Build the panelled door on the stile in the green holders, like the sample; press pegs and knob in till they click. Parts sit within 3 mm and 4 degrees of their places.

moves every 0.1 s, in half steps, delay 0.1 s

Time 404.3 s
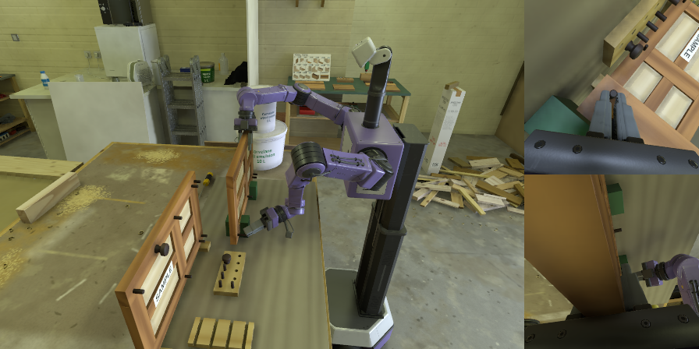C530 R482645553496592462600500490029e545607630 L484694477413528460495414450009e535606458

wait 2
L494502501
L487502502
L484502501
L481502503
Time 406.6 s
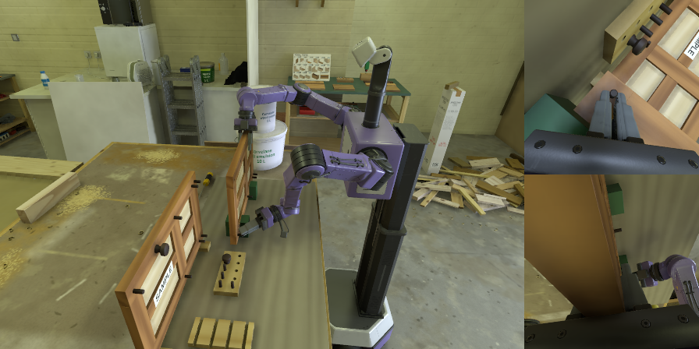C530 R482645553496592462600500490029e545606630 L480694478413528460496414450009e534607457

hold
hold
hold
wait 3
L496502501498502500511
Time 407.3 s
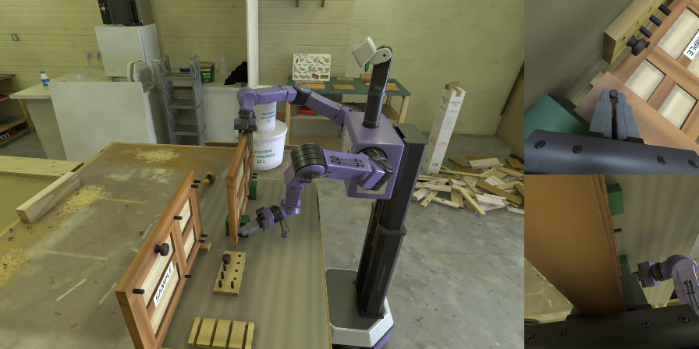C530 R482645553496592462600500490029e545606630 L481694478413528460496414450009e534607457

hold
hold
L496504501500500498500
L500504500
L524506492
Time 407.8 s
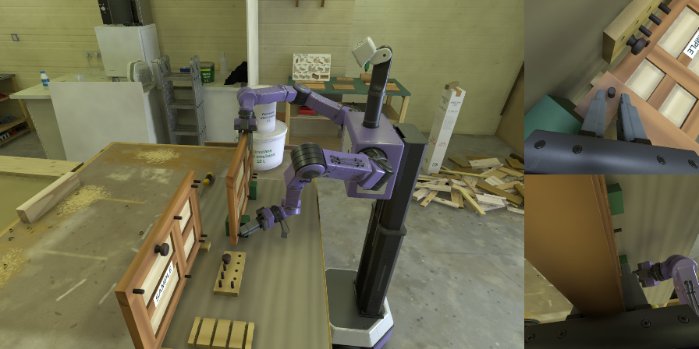C530 R482645553496592462600500490029e545606630 L481694478413528460495413451020e534607458

L548510482
L543514475e503500496
L523516476e502506490
R494526499 L503514482
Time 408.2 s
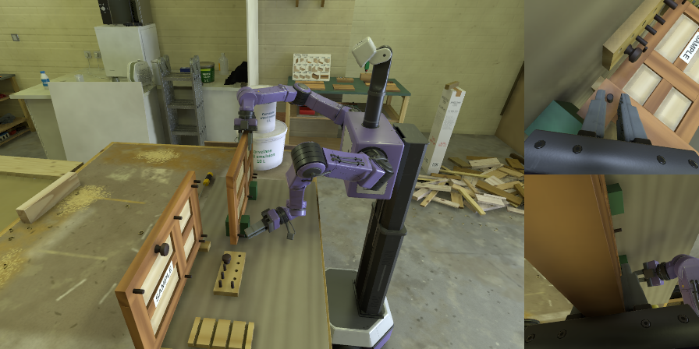C530 R482645553496592462600500490029e545606630 L487695475413528460495413450020e535606458

hold
hold
hold
L496502499500500500480
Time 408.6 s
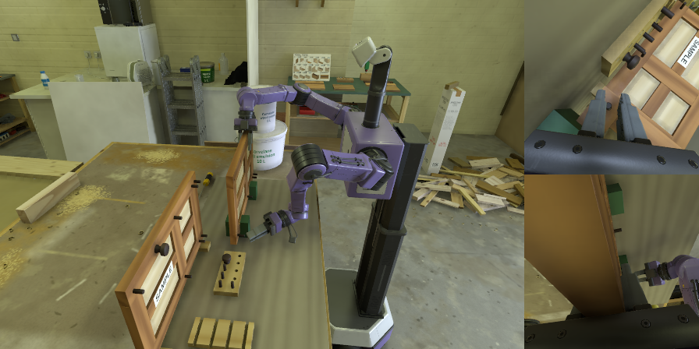C530 R482645553496592462600500490029e545606630 L488697473413528460495413450020e535607456

hold
hold
hold
L494502501
L487502502
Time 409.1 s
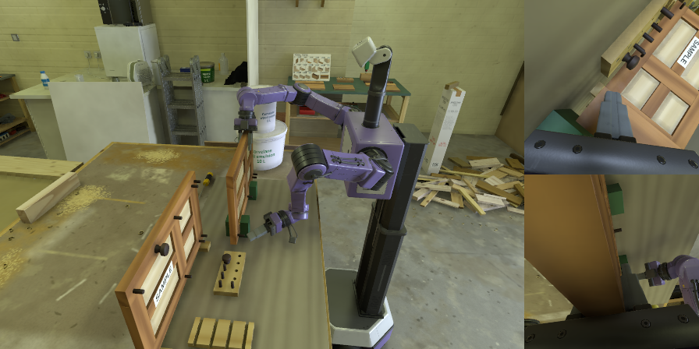C530 R482645553496592462600500490029e545606630 L488697473413528460495413450000e535607456

L477502502
L473504503
L473504503
L471504501
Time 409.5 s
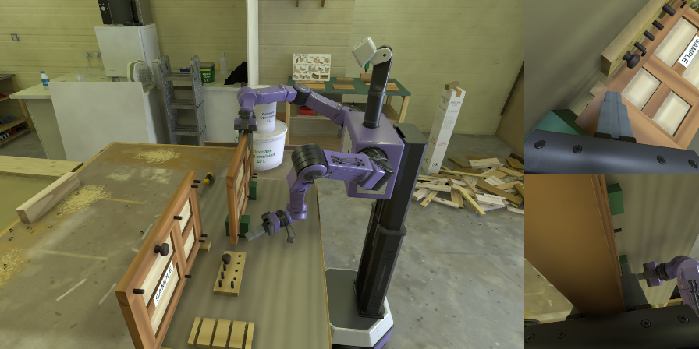C530 R482645553496592462600500490029e545606630 L486696473413528460495413450000e535607456

L471506501
L471506501
hold
R490528498
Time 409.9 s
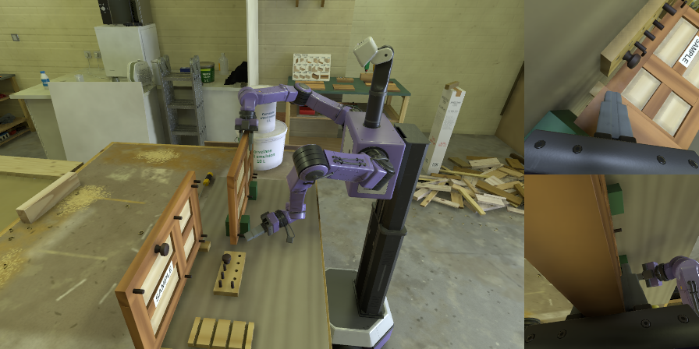C530 R483645553495592462600501490029e545607630 L485697473413528460495413450000e535608456

hold
R490530498
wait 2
L491504502
L508504501
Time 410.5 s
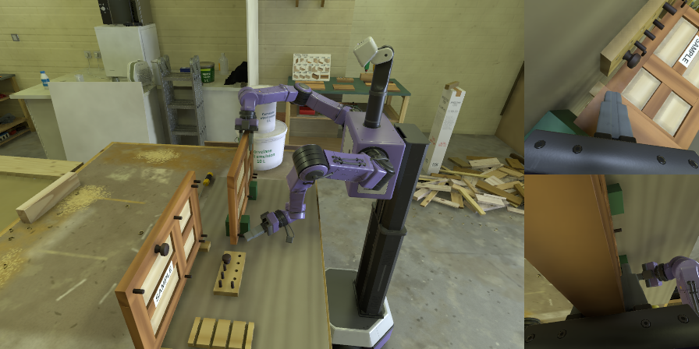C530 R483645553495592462600501490029e545607630 L485697473413528460495413450000e535608456

L512504502
hold
R494528499 L504500499
R494526499 Le503502492
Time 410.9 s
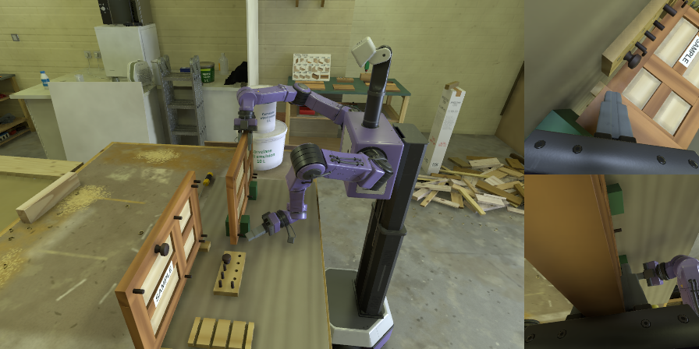C530 R482645553496593462600500490029e545606630 L487697473413528460495413450000e534607457

hold
hold
hold
L496502501
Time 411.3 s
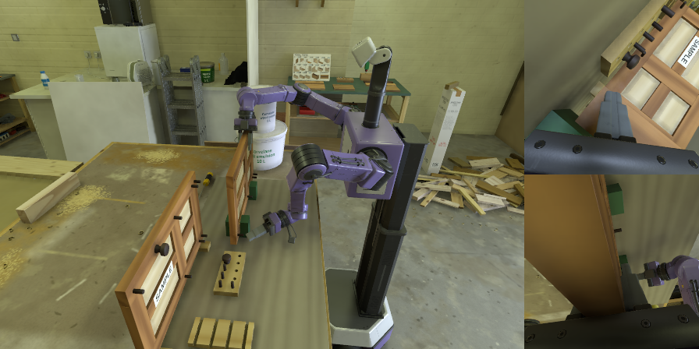C530 R482645553496593462600500490029e545606630 L487697473413528460495413450000e535607456

L489504502500498500500
L485504503
L481504503
R494524499 L481504503
L481504503500500498500
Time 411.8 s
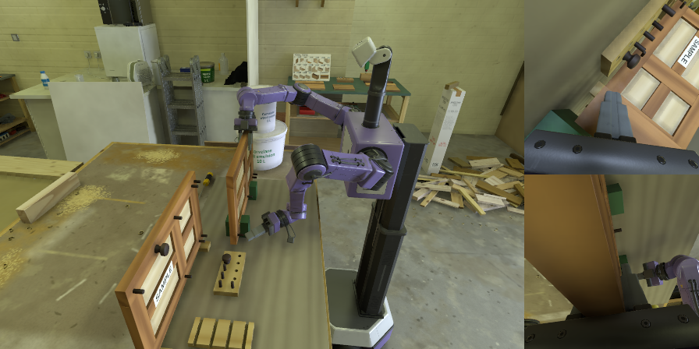C530 R482645553496593462600500490029e545606630 L486697473413528459496413450000e535607456

L481504503
L475502502
R492526499 L471504501
L467504502
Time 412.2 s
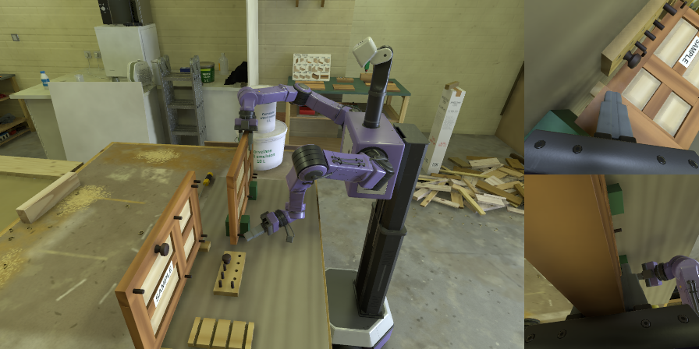C530 R483645553495593462600501490029e545607630 L485697473413528459495413450000e535608456

R490528498 L463504501
R490528498 L457504502
L453504502
R488530498 L487506502500500498500 B500500500
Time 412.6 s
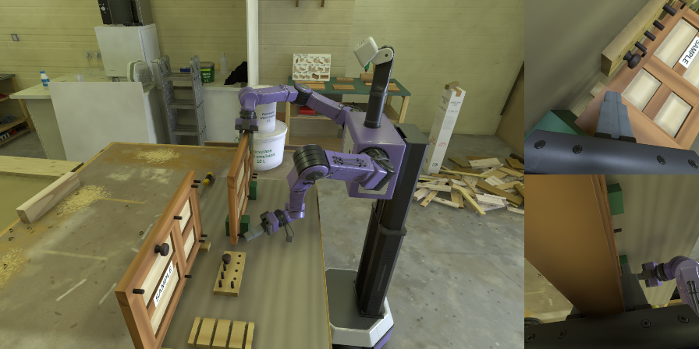C530 R483645553495592462600502490029e545607630 L485697473414529459495413450000e535608456

L487506502500502500500
hold
hold
hold
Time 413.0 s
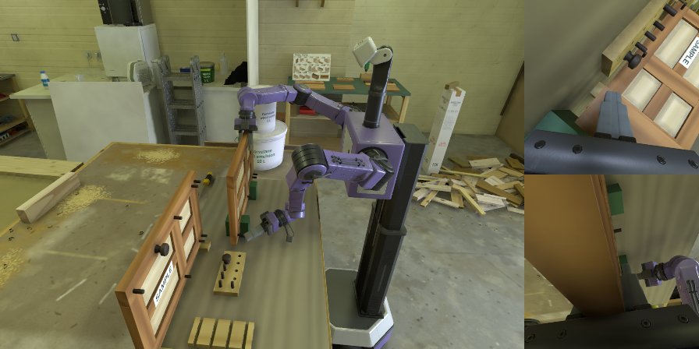C530 R482645553496593462600500490029e545606630 L485697473414529459495413450000e535607457

hold
L502502500
L516502499
L519502497500500500500
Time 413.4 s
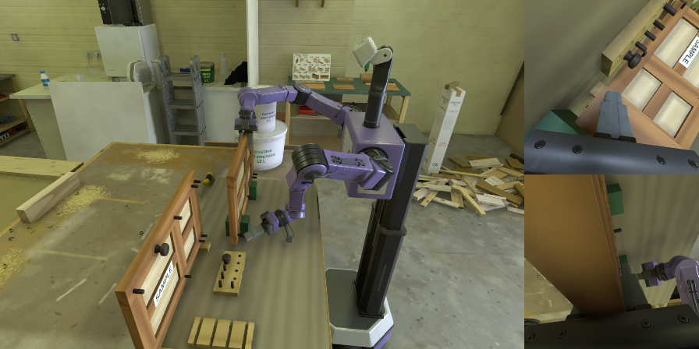C530 R483645553496593462600500490029e545607630 L485697473413529459495413450000e535607457

L513502498
R494526499
hold
hold
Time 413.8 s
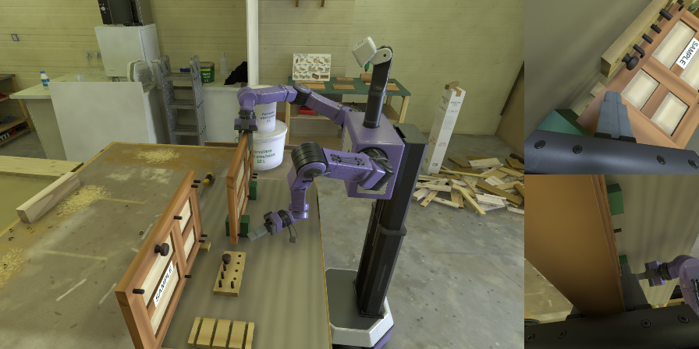C530 R483645553496593462600500490029e545606630 L488697473413528459495413450000e535606458

hold
L494502501
L487502502
L484502501500502500500
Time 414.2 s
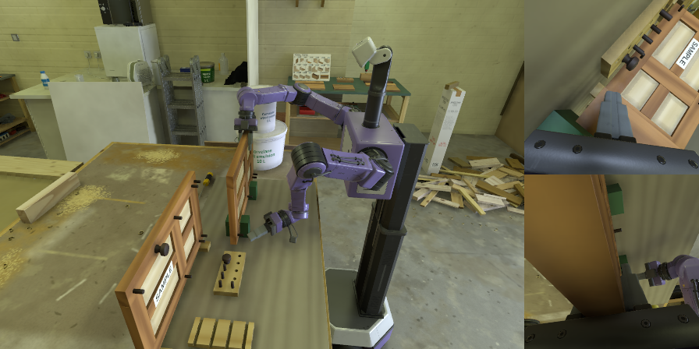C530 R482645553496593462600500490029e545606630 L488697473413528459495413450000e535606458

L481504503
L482504501
L482502501e501506492
L480502500
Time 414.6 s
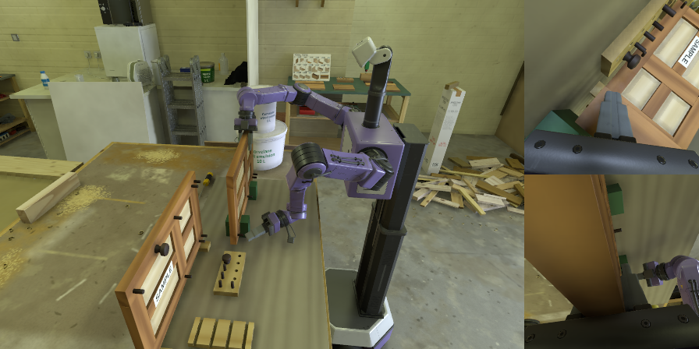C530 R482645553496593462600500490029e545606630 L486697473413528460495413450000e535607457

L481504503
L479504502
L475504504
L469504502
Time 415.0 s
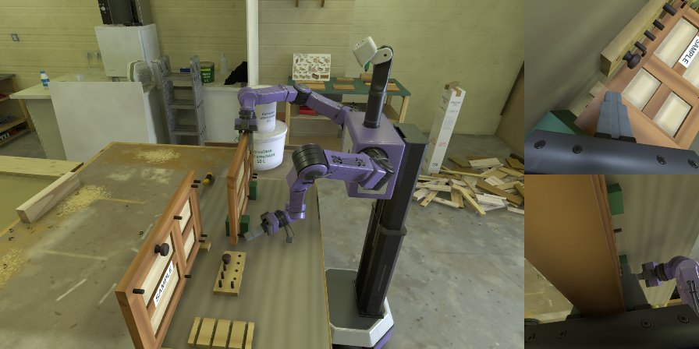C530 R483645553495593462600501490029e545606630 L485697473413528459495413450000e535607456

L465504502
R491528496 L461504503
L457504504
R488530498 L450504505
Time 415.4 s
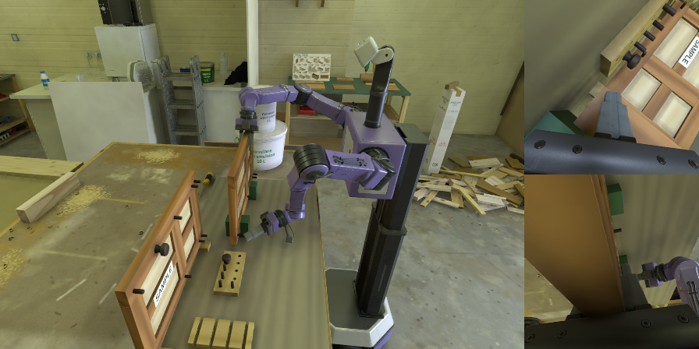C530 R483645553494592462599502490029e545607630 L485697473413529459495413450000e535607456

L446506504
L486508501500502500500 B500500500
R484532497 L486506501
hold
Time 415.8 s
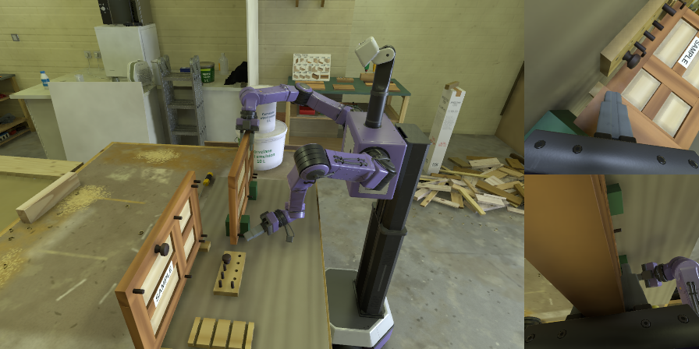C530 R483645553494592462599502490029e545607630 L485697473414529459495413450000e535607457

hold
hold
hold
L502504502500502500500
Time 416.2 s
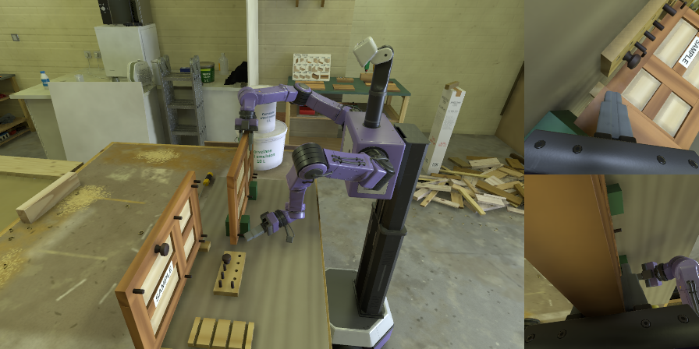C530 R483645553495593462600501490029e545606630 L485697473413529459495413450000e535607457

L518502499
R492530499 L520504500
L514502499
R494526497
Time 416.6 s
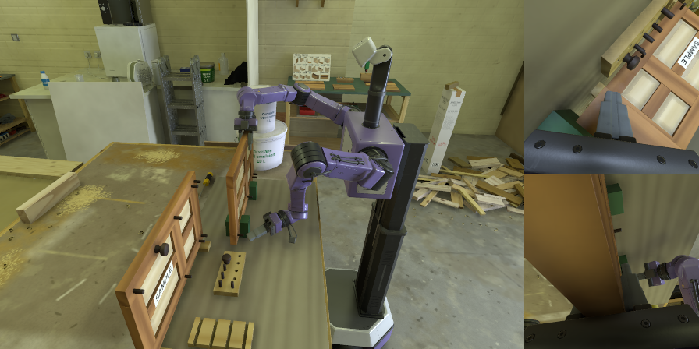C530 R483645553496593462600500490029e545606630 L488697473413528460495413450000e535606458

hold
hold
R494526497
hold
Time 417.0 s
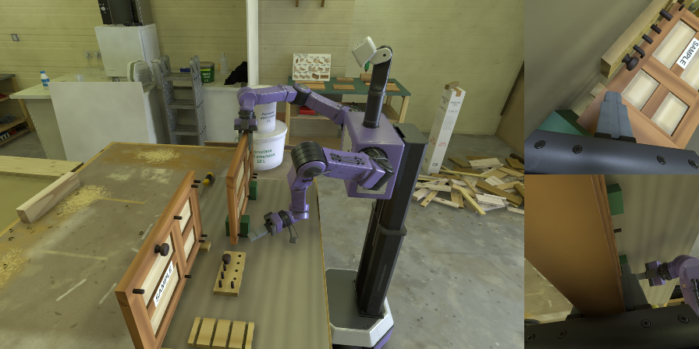C530 R483645553496593462600500490029e545606630 L488697473413528460495413450000e535606458

L496502501500500500520
hold
hold
R494526497
hold
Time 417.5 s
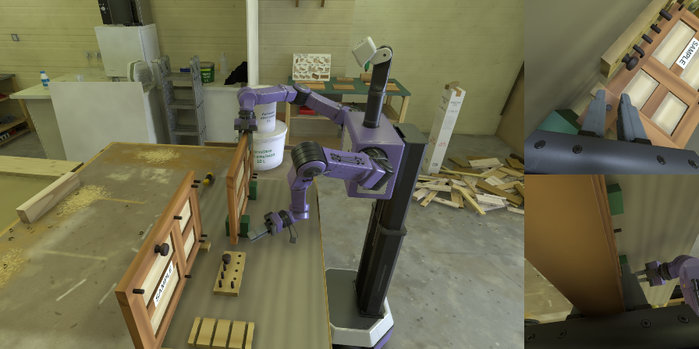C530 R483645553496593462600500490029e545606630 L489697473413528460495413450020e535606458

L487500506
L477496514e500502498
L469492523e500502500
L467490526
L463492522
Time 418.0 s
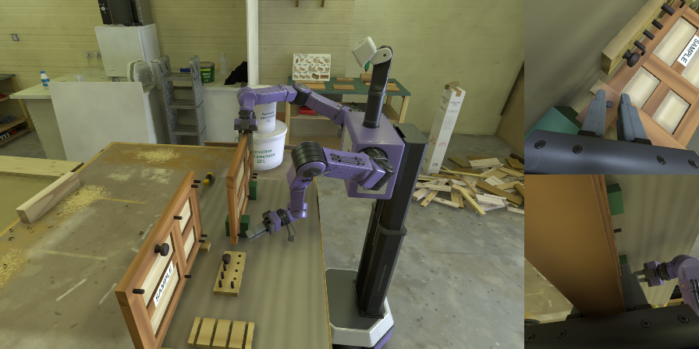C530 R482645553496593462600500490029e545606630 L486696475413528460495413450020e535606458

L463496516
L468500506
hold
hold
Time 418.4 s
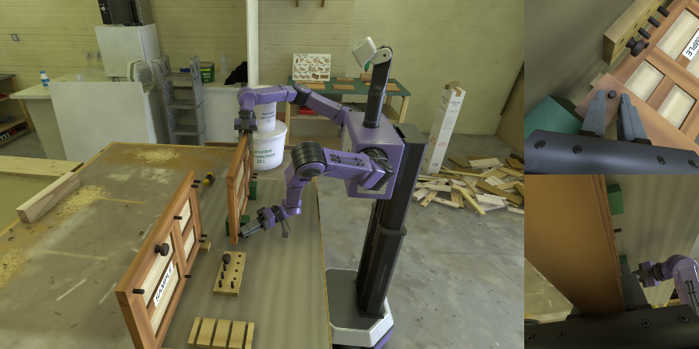C530 R482645553496593462600500490029e545606630 L481694477413528459495413450020e534606459

hold
L496504501500500500480
hold
hold
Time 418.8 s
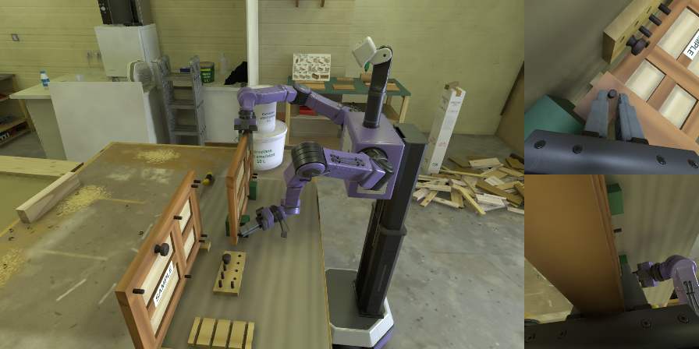C530 R483645553496593462600500490029e545606630 L480694477413528460495413450016e534606458

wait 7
L498502500
L500502500
hold
hold
L500502500
hold
hold
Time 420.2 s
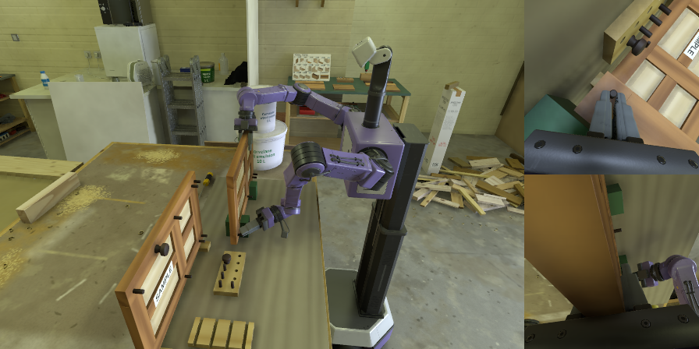C530 R482645553496593462600500490029e545606630 L480694478413528460495413450008e534606459

L502502500
L504502499
hold
hold
R494524497
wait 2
L498502500500500500500
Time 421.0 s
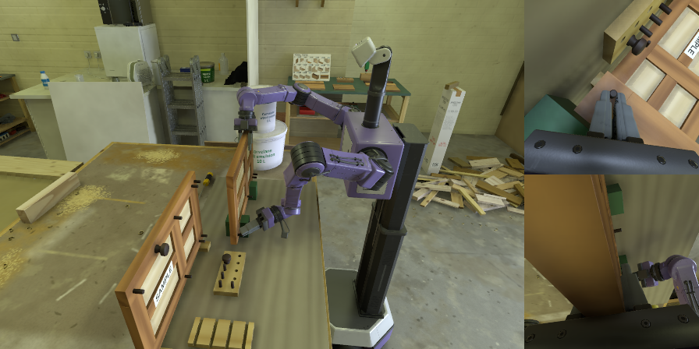C530 R482645553497593462600500490029e545606630 L481694478412528460495413450008e534606459

hold
hold
L498502500
L496502499500500500500
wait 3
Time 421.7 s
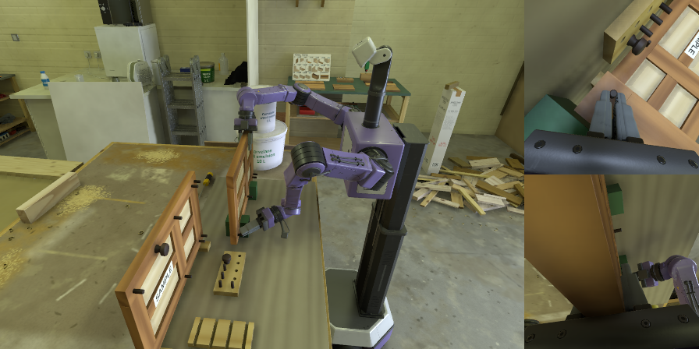C530 R482645553496593462600500490029e545606630 L481694478412528461495414450009e535606458

L496502499500500500512
hold
hold
L509500504500498500500
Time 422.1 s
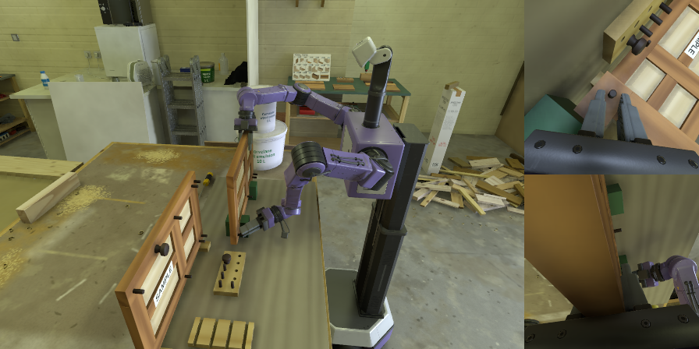C530 R482645553496593462600500490029e545606630 L481694477412528461495414450021e535606458

R494524497 L530496512498496498500
L539492511504492499500
L532494502514484499500
L523498488525474498500
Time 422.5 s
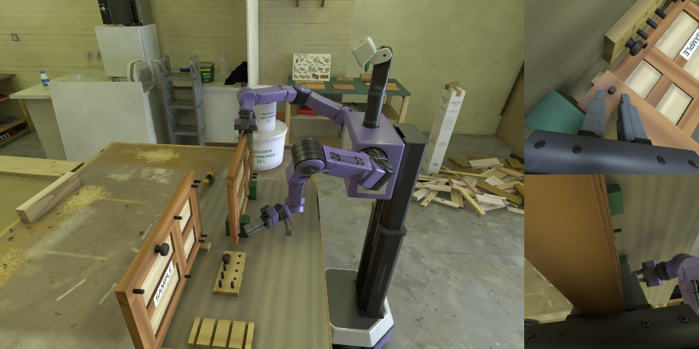C530 R482645553496593462600500490029e545606630 L486693479413528459496414449021e534605460

L517500475531470498500
L514500468533468498500e528510438
L513500464533468500500e531512432
L511498461533466500500
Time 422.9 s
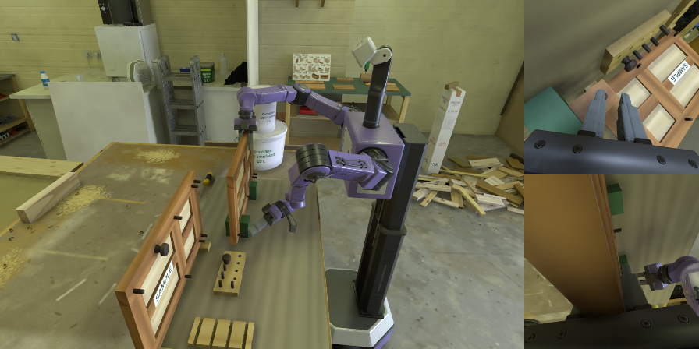C530 R482645553496593462600500490029e545606630 L489692475422537450506424435021e537605453

L512498459533466500500
L512498459533466500500
L510498459533468500500
L508498459533468500500
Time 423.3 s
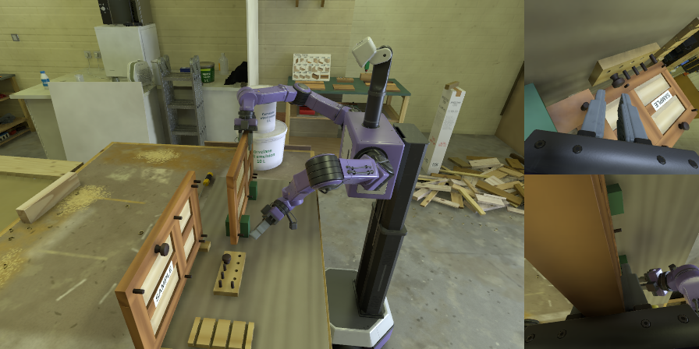C530 R482645553496593462600500490029e545606630 L492692468432547444520438424021e544607442

L506496458533466500500
L506496458533466500500
L504496458533466500500
L502496458533466500500e557532445
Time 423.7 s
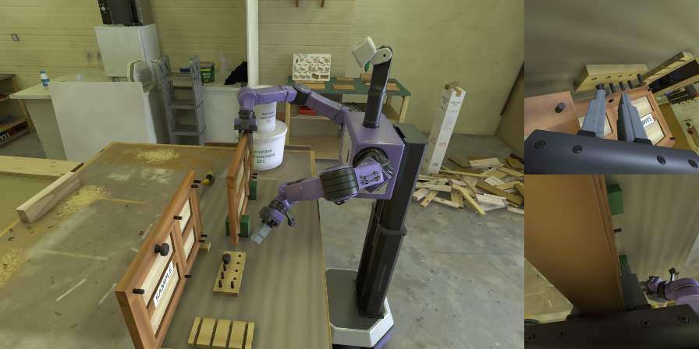C530 R482645553496593462600500490029e545606630 L494691461443558442536454419021e552610432

L501494460533466500500e556534451
L499494459530466501500e553536457
L497494459530466501500
L495494458531464500500
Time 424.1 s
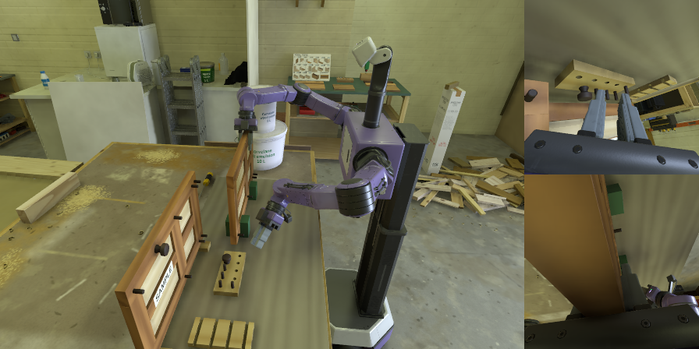C530 R482645553496593462600500490029e545606630 L495689454454569444552470420021e562615423

L493492460531464500500
L491492460531464500500
L489492461529464499500
L489492461529464497500
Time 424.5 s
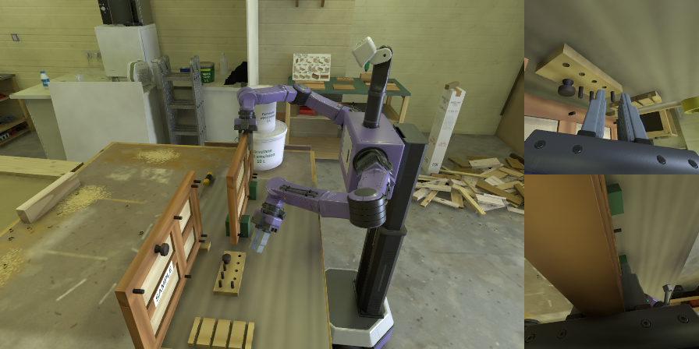C530 R482645553496593462600500490029e545606630 L495688446465579449568484429021e569620418

L486492463529464497500
L484492465531464498500
L480492464531464498500
L476492465529466495500
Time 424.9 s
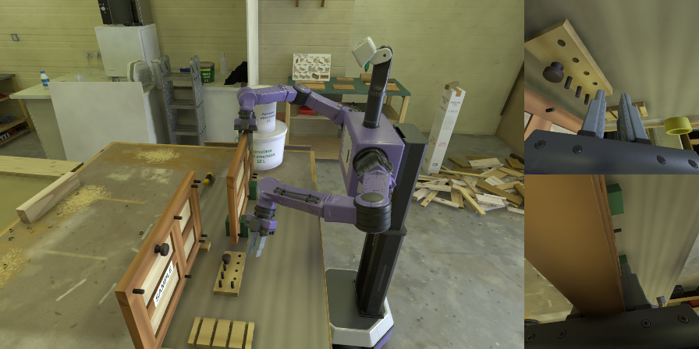C530 R482645553496593462600500490029e545606630 L493686440476588458582494443021e573623416

L472492466529466495500
L469492468530466493500
L467492468532466494500
L463494469532466492500
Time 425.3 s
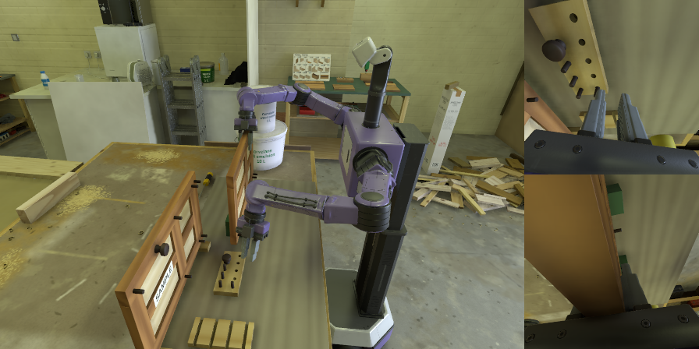C530 R482645553496593462600500490029e545606630 L489684434487595470592500460021e572622417

L457494470532468492500
L453494469530468491500
L449494468530470491500
L453494469528476493500
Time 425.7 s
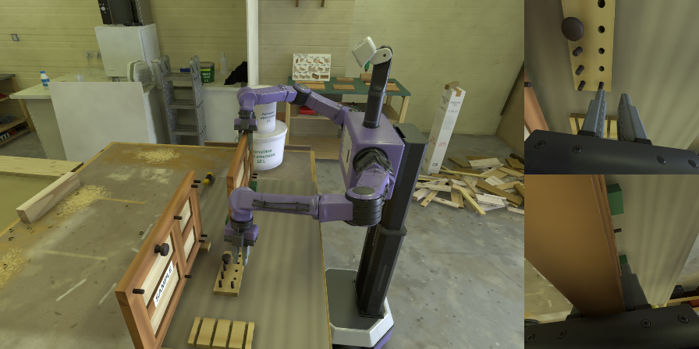C530 R482645553496593462600500490029e545606630 L484683429495599485597501477021e567620419

L461494468523480494500
L472496475515488497500
hold
L491500494502498500500
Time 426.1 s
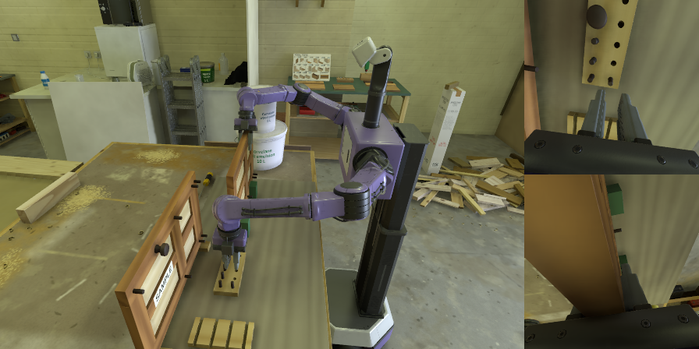C530 R482645553496593462600500490029e545606630 L477681424500600500599500490021e560618423

hold
L496502499
hold
hold
hold
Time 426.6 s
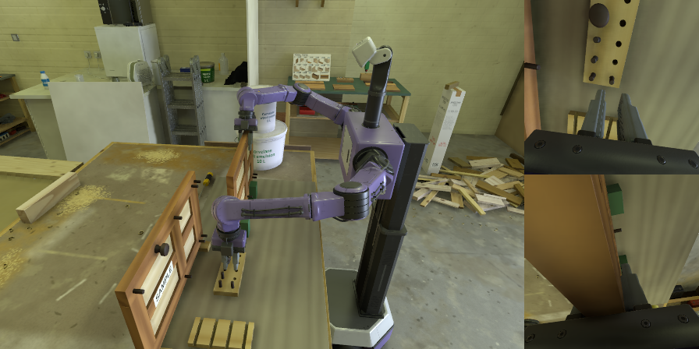C530 R482645553496593462600500490029e545606630 L477681423499600500600501490021e560618423

hold
L494504499
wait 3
L496520501
L496540501
L498564502500500498500
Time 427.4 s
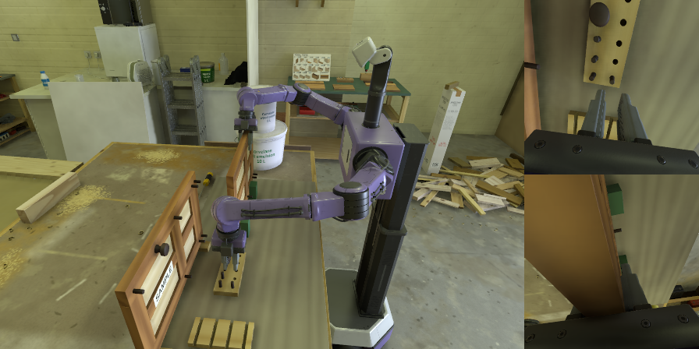C530 R482645553496593462600500490029e545606630 L477682423499600500600501490021e560619423

L496580501
L496582501
L496578501
L496564501
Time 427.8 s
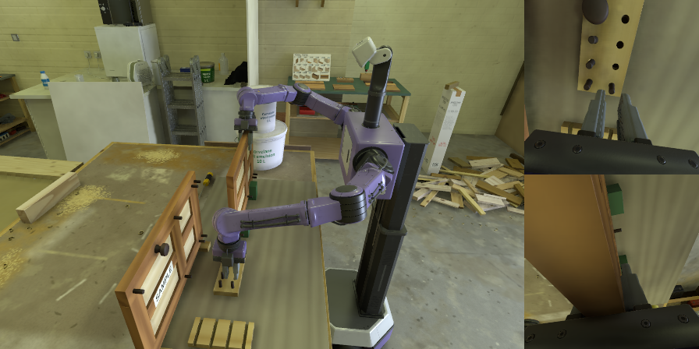C530 R482645553496593462600500490029e545606630 L477693423500600500600500490021e558622424

L496548501
L496528501
L496514499
hold
